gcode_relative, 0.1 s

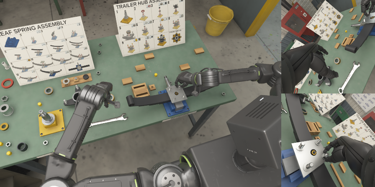R 480 -53 111, 5 4 -100, 86 51 7, 0, tips 3 31 105, 21 49 106, 6 38 61, -8 35 55, -18 34 50. L 452 310 233, 0 0 -100, -90 43 0, 45, tips 13 0 104, 13 -79 106, 6 -37 62, -8 -34 55, -18 -33 50. Base. Camera 41 323 988, 45 -17 -88, -30 -95 3

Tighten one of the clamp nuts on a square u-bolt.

T1 M100 (index) -2.2 1.4 -0.4
T2 G91 G1 X0.0 Y0.0 Z0.0 A0.0 B0.0 C0.0 S44.8
